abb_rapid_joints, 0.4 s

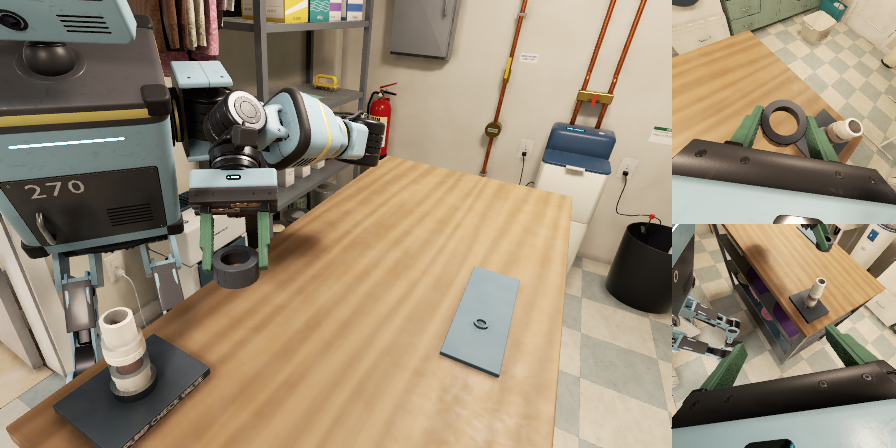R joints 85 61 -16 120 -58 90 -48, 402 -232 1110, 7 76 -64, 93 18 31, 110. L joints 110 56 -65 129 -125 77 55, 546 196 1034, 74 -22 -64, -28 -96 -1, 57. Torso joints 370. Base. Camera 971 118 1328, -78 40 -49, 43 90 5
T_ROB_R: MoveAbsJ [84.7,61.1,-16.4,119.6,-57.9,89.8,-48.3], vmax, fine, tool0;
T_ROB_R: g_MoveTo 110.0;
T_ROB_L: MoveAbsJ [109.9,56.1,-65.3,129.4,-125.1,76.9,55.2], vmax, fine, tool0;
T_ROB_L: g_MoveTo 56.7;
Set_torso [369.8];
Set_base [0.0,0.0,0.0];

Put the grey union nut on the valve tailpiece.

T_ROB_R: MoveAbsJ [84.6,61.2,-16.3,119.6,-57.9,89.8,-48.4], vmax, fine, tool0;
T_ROB_L: MoveAbsJ [111.5,41.2,-67.4,125.9,-126.9,79.2,56.0], vmax, fine, tool0;
T_ROB_L: g_MoveTo 46.8;
Set_base [-0.1,-0.3,0.0];
